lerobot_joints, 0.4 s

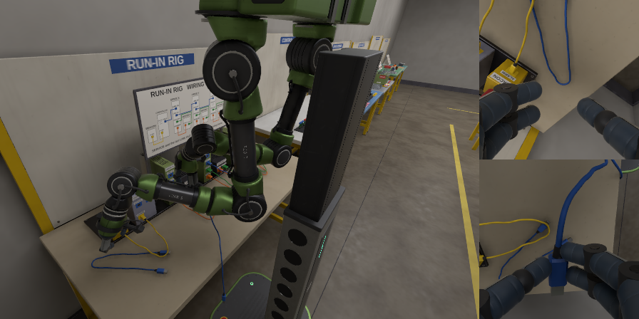R joints -70 9 110 -35 -94 -117, 297 200 304, 1 14 -99, -100 1 -1, 8, tips 0 -15 144, 12 10 146, -12 12 146. L joints 43 -15 125 -19 -86 -101, 345 451 242, 41 -9 -91, -41 87 -27, 30, tips 0 24 145, 12 -23 146, -12 -23 147. Torso joints 817. Base. Camera -254 650 843, 50 -71 -50, -80 -59 5
{"right_j1.pos": -69.8, "right_j2.pos": 8.7, "right_j3.pos": 109.9, "right_j4.pos": -35.3, "right_j5.pos": -94.2, "right_j6.pos": -117.1, "right_grip.pos": 7, "right_thumb_x.pos": 0.0, "right_thumb_y.pos": -14.6, "right_thumb_z.pos": 143.8, "right_index_x.pos": 11.5, "right_index_y.pos": 9.7, "right_index_z.pos": 146.0, "right_middle_x.pos": -11.5, "right_middle_y.pos": 12.0, "right_middle_z.pos": 146.1, "left_j1.pos": 42.8, "left_j2.pos": -15.3, "left_j3.pos": 124.5, "left_j4.pos": -19.2, "left_j5.pos": -86.1, "left_j6.pos": -100.7, "left_grip.pos": 24, "left_thumb_x.pos": 0.0, "left_thumb_y.pos": 24.0, "left_thumb_z.pos": 145.1, "left_index_x.pos": 11.5, "left_index_y.pos": -22.7, "left_index_z.pos": 146.3, "left_middle_x.pos": -11.5, "left_middle_y.pos": -23.1, "left_middle_z.pos": 146.6, "t1.pos": 817.4, "forward.pos": 0.0, "left.pos": 0.0, "turn_left.pos": 0.0}

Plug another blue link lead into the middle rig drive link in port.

{"right_j1.pos": -66.1, "right_j2.pos": -3.8, "right_j3.pos": 129.1, "right_j4.pos": -45.1, "right_j5.pos": -109.8, "right_j6.pos": -90.8, "right_grip.pos": 0, "right_thumb_x.pos": 0.0, "right_thumb_y.pos": -1.2, "right_thumb_z.pos": 138.2, "right_index_x.pos": 11.5, "right_index_y.pos": -1.5, "right_index_z.pos": 141.1, "right_middle_x.pos": -11.5, "right_middle_y.pos": 0.0, "right_middle_z.pos": 141.1, "left_j1.pos": 42.8, "left_j2.pos": -15.2, "left_j3.pos": 124.5, "left_j4.pos": -19.2, "left_j5.pos": -86.1, "left_j6.pos": -100.7, "left_grip.pos": 23, "left_thumb_x.pos": 0.0, "left_thumb_y.pos": 23.3, "left_thumb_z.pos": 145.1, "left_index_x.pos": 11.5, "left_index_y.pos": -23.0, "left_index_z.pos": 146.3, "left_middle_x.pos": -11.5, "left_middle_y.pos": -22.5, "left_middle_z.pos": 146.5, "t1.pos": 817.4, "forward.pos": 0.0, "left.pos": 0.0, "turn_left.pos": 0.0}
